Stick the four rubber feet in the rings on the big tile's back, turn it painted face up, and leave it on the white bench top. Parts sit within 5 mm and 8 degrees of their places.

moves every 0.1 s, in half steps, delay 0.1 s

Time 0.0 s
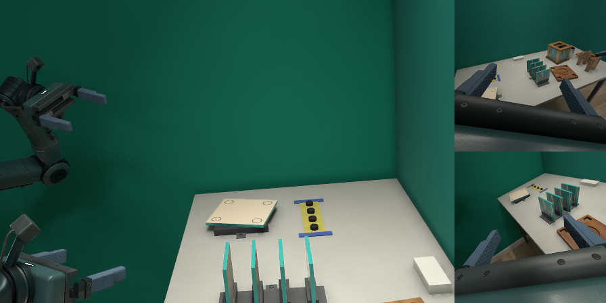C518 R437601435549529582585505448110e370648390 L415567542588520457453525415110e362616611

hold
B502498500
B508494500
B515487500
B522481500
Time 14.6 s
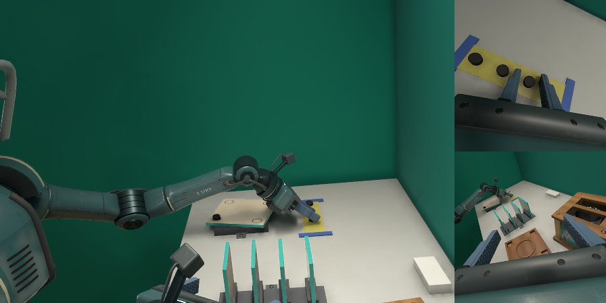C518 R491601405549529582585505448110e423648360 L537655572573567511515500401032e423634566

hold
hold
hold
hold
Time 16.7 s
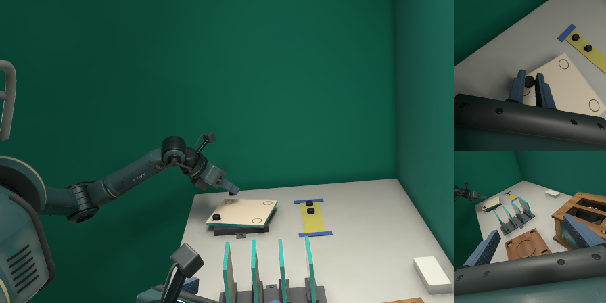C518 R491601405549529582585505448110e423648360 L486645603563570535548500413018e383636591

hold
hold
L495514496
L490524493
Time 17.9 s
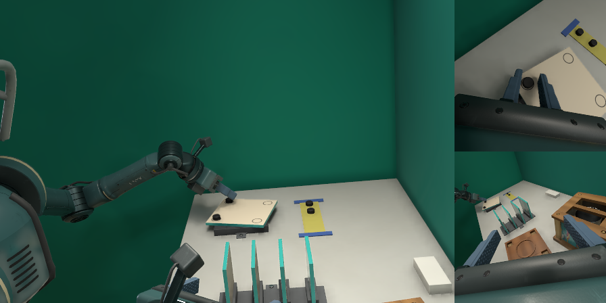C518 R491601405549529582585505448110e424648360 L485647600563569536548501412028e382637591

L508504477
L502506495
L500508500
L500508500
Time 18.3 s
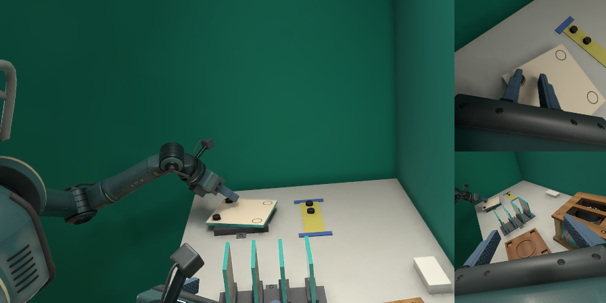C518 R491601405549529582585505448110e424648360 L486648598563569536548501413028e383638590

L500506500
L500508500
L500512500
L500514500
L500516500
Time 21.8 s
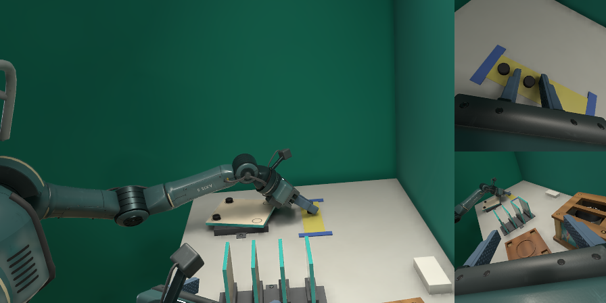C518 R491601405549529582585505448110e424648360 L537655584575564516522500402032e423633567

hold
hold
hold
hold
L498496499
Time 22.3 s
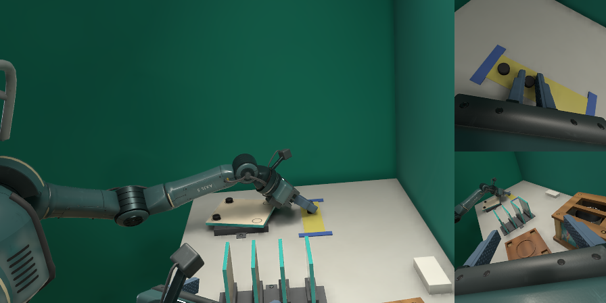C518 R491601405549529582585505448110e424648360 L538655584575564516522500402018e423633567

L496478498
L487458494
L460450482e475514521
L432456471501502503500
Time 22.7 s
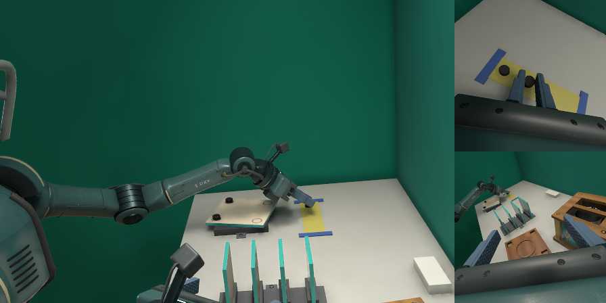C518 R491601405549529582585505448110e424648360 L533648582575564517522500402018e420633570

L422470464501512503500
L422482460501522503500
L434494461498532504500
L448500465498536504500
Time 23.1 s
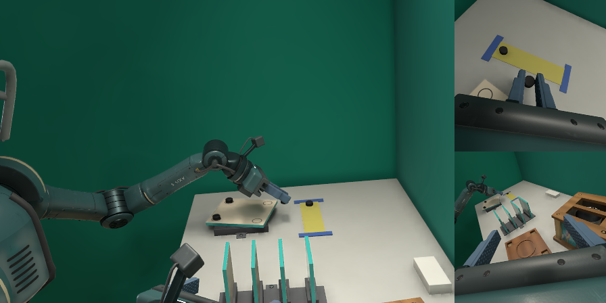C518 R491601405549529582585505448110e424648360 L517643575576565506508500400018e408638578

L448504465500534504500
L444506468501530503500
L453508474499518502500
L466510482499508502500
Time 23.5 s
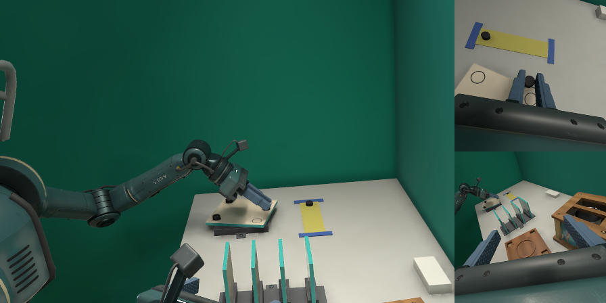C518 R491601405549529582585505448110e424648360 L506644568574567491487500401018e398639584

L483508490
L495504498
hold
hold
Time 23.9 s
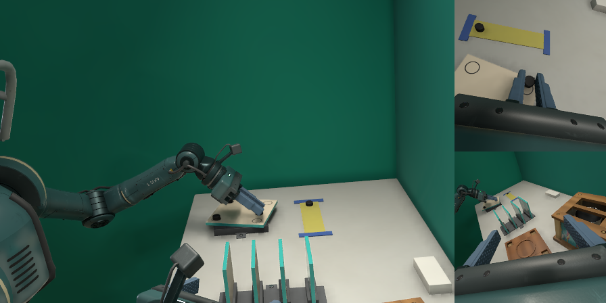C518 R491601405549529582585505448110e424648360 L504645567573567490486500401018e396639584

L494512499
L487524499
L491524500
L496516500500500500510
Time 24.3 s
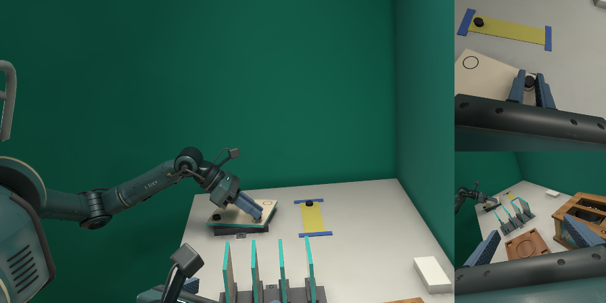C518 R491601405549529582585505448110e424648360 L502649567573567490486500401018e393641585

hold
L500500500503500499500
L500486500
L499476502
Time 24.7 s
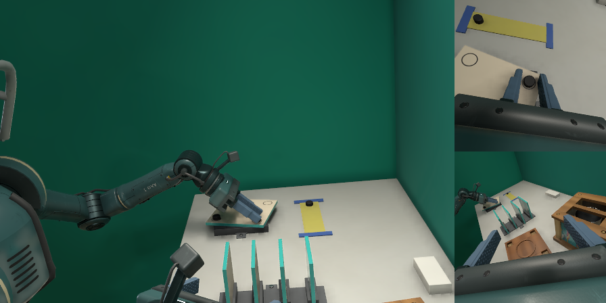C518 R491601405549529582585505448110e424648360 L502649567574567490486501401028e393641585

L499482517
L499496530
L499504526
L500506509
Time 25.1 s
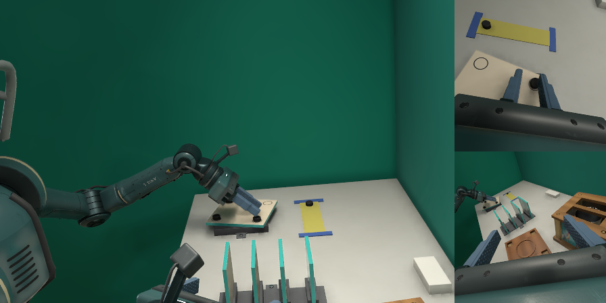C518 R491601405549529582585505448110e424648360 L502647571573567490486501401028e393639586

L500508500
L500508500
L500504500
L500506500
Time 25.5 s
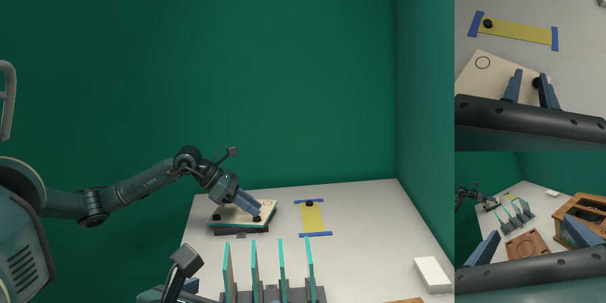C518 R491601405549529582585505448110e424648360 L502648571574567490486501401028e392639586

L500510500
L500512500
L500514500
hold
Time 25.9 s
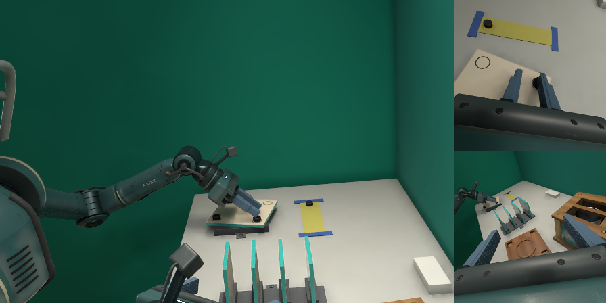C518 R491601405549529582585505448110e424648360 L502648571574566490486501401028e392640586

hold
L500502500
L504492502501498503500
L522482514500490500500
L541478530500482500504
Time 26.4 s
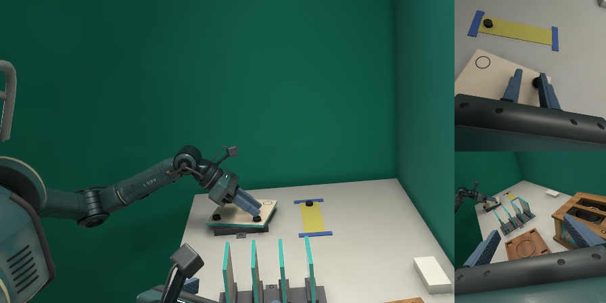C518 R491601405549529582585505448110e424648360 L503647572574567492488501401028e394639586

L561488544499474497500
L576498555499466497500
L584504561499462497500
L584508561499464497500
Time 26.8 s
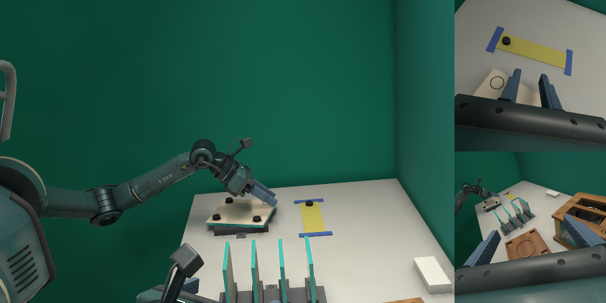C518 R491601405549529582585505448110e424648360 L517645582575566507509500400032e408636579

L580520556499472497500
L575528552499480497500
L556528537501490498500
L536522523
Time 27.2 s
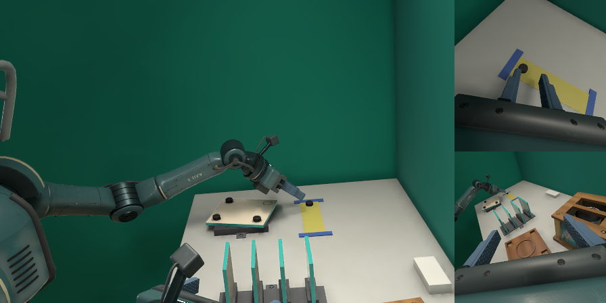C518 R491601405549529582585505448110e424648360 L534649594573565520527500404032e422629570

L515512511
L505506504
hold
L500500500
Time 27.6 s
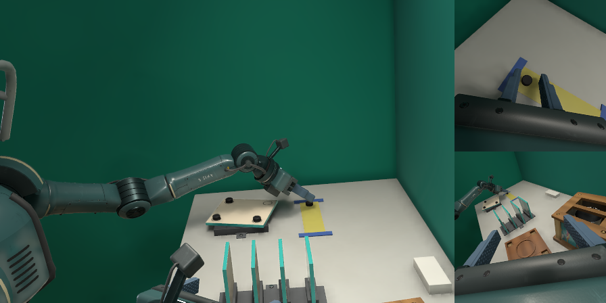C518 R491601405549529582585505448110e424648360 L537652596573565521527500404032e424628569

L500500500
L505508504
L508516506
L507518503
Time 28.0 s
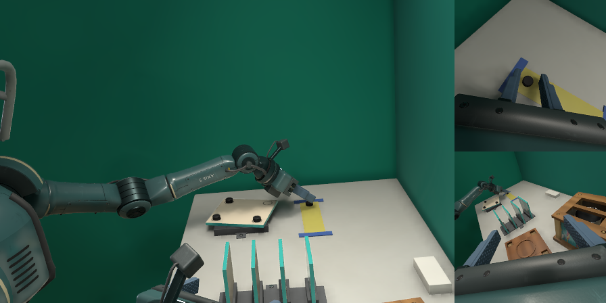C518 R491601405549529582585505448110e424648360 L538653596573565521527500404032e425627568

L504514502
L500508500
L500504500
hold
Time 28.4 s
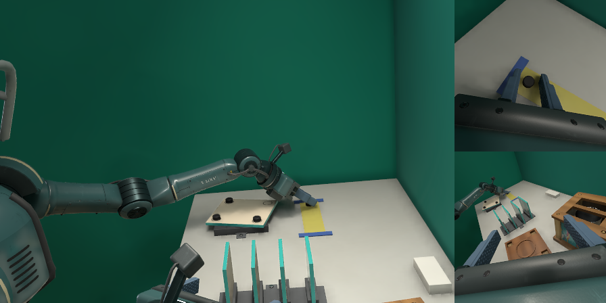C518 R491601405549529582585505448110e424648360 L538655597573565521527500404032e425628567

L500500500499500497468
hold
L499500502500500500500
hold
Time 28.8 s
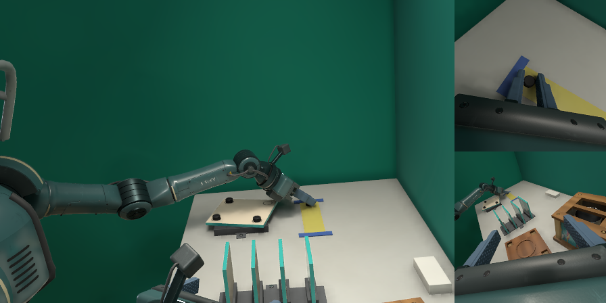C518 R491601405549529582585505448110e424648360 L538655597574564521527500404019e425628567

L500496500
L498482499
L491462500
L468454498e473514525
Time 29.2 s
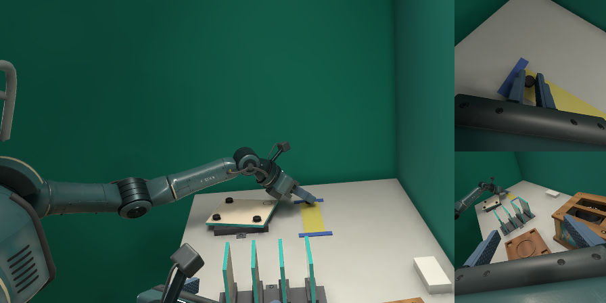C518 R491601405549529582585505448110e424648360 L537651597574564521527500404018e424627569

L443458496
L428466493499506502500
L425476490501516503500
L447488491501524503500
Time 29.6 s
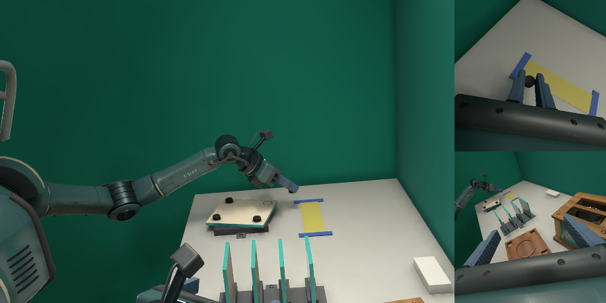C518 R491601405549529582585505448110e424648360 L523643595574564517522500403018e412633578

L471498491498530504500
L473502492498530504500
L466508493499524502500
L465510495499514502500
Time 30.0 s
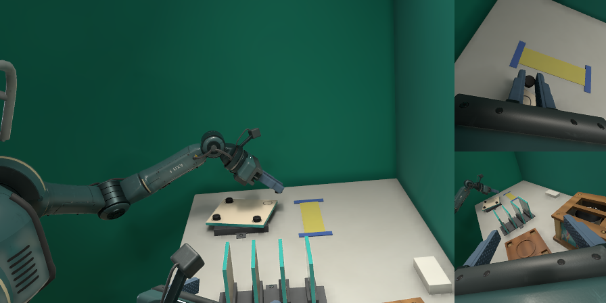C518 R491601405549529582585505448110e424648360 L516644594575566502502500400018e405633583

L473508496
L484506497
L494502499500500500500
L500500500
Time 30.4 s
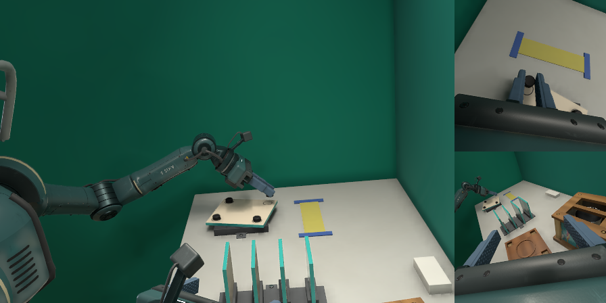C518 R491601405549529582585505448110e424648360 L512645593574567500500500400018e401635584

hold
L500502500
L495512498
L488522497
L489522499
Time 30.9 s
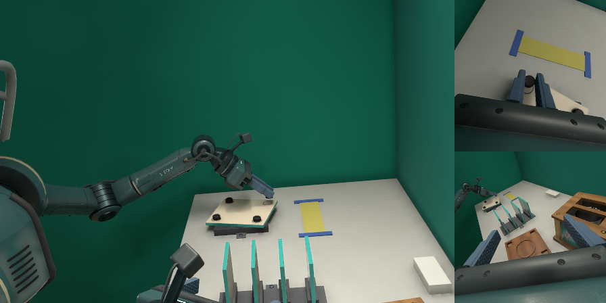C518 R491601405549529582585505448110e424648360 L511648593574567500500500400018e399636585

L496516500500500500510
L500508500502500501500
L500500500504502502500
L500486500
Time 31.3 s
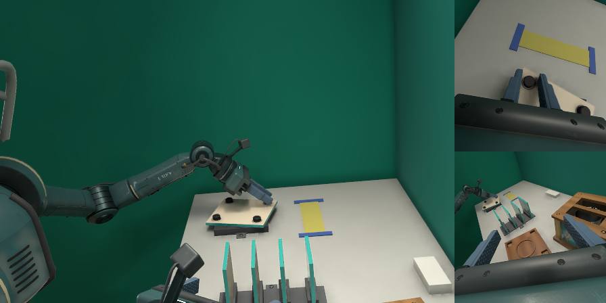C518 R491601405549529582585505448110e424648360 L510650592574567500500501400028e399636585

L499478497
L497484483
L494496471
L495504478
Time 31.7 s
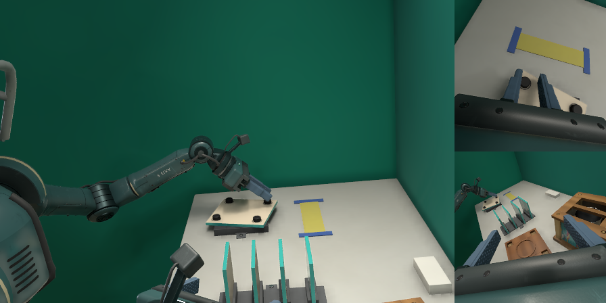C518 R491601405549529582585505448110e424648360 L510647590574567500499501400028e399635585

L499508493
L501508498
L501506498
L500504500
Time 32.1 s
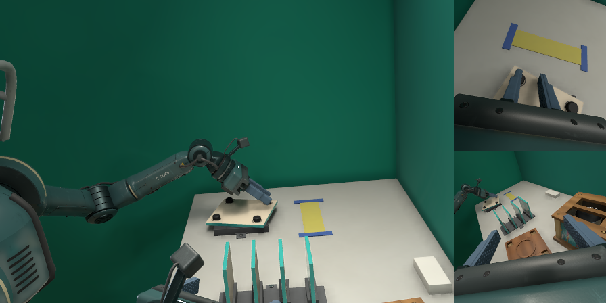C518 R491601405549529582585505448110e424648360 L509648588574567500499501400028e398637585

L500506500
L500510500
L500514500
hold
hold
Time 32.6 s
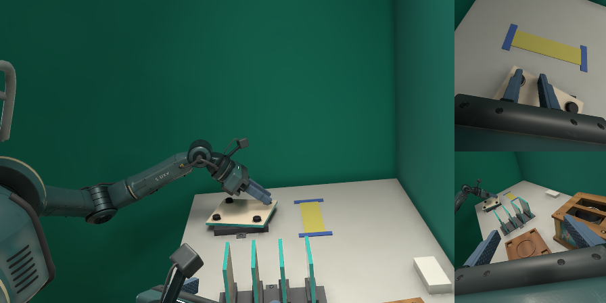C518 R491601405549529582585505448110e424648360 L510648588575566501499502400028e398637585

L499502502
L497488501
L494464499493498501500
L486446498486494498540e503492503
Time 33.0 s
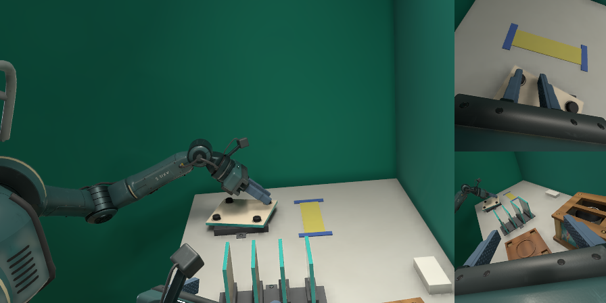C518 R491601405549529582585505448110e424648360 L509646588574567500500501400028e398635586

L469458497469488497540
L453478496452484495540
L446486497443480494540
L446488497442480493500
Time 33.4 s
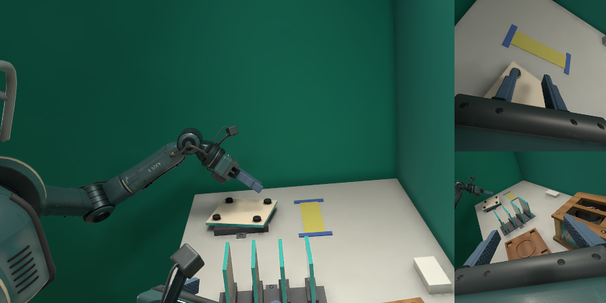C518 R491601405549529582585505448110e424648360 L501638588577563490510473404051e391638588

L446488497443482494500
L445490499443482494500
L447492500443480494500e444536488
L445496499443480496500
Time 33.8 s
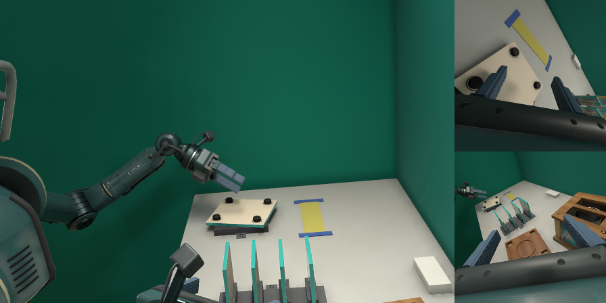C518 R491601405549529582585505448110e424648360 L489636587582552476520435427078e378644587

L447500500443480494500
L449504501443482494500
L451508502447484496500
L455510502453484496500
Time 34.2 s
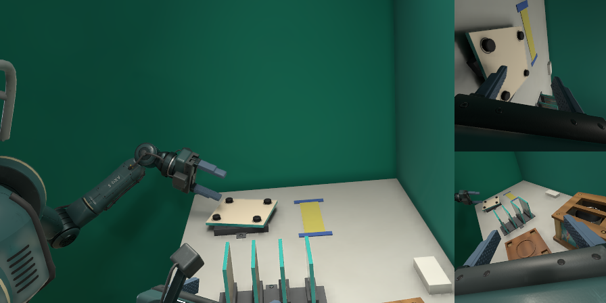C518 R491601405549529582585505448110e424648360 L477636587588536470525410465078e366654581

L467510500464488497500
L478506501478492496500
L491502500490496498500
hold
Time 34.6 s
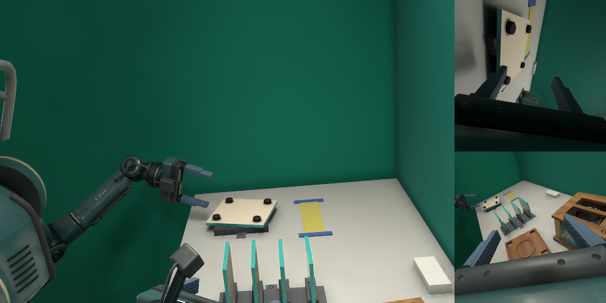C518 R491601405549529582585505448110e424648360 L471638588592527470525404490078e361659575

L500502500
L500502500500500500500
L500504500
L503518499499500502500
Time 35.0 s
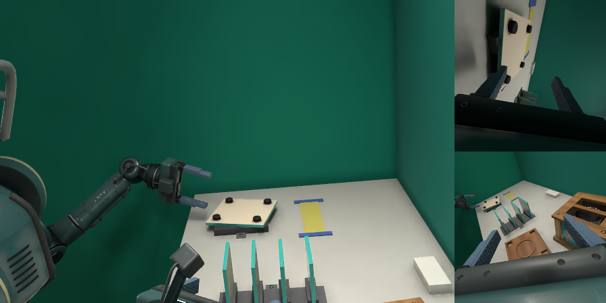C518 R491601405549529582585505448110e424648360 L471638588592526470525404490078e361659575

L505534498
L511538496498498499500
L513532495498498499500
L518520495
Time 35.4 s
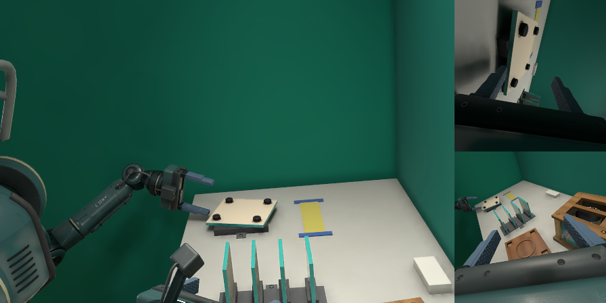C518 R491601405549529582585505448110e424648360 L472645587592526471525404492078e361661572

L520510494e520506496
L523502493
L523500493
L520500494
